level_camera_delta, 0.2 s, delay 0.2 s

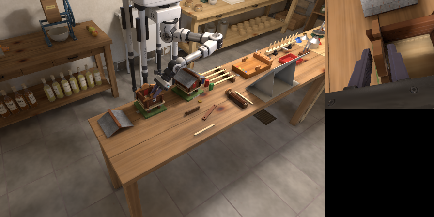R -60 899 1068, -59 71 -39, -54 0 84, 25. Base. Camera 1873, 0 69 72, 100 0 0

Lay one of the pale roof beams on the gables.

R512465503500498500535 B500500500
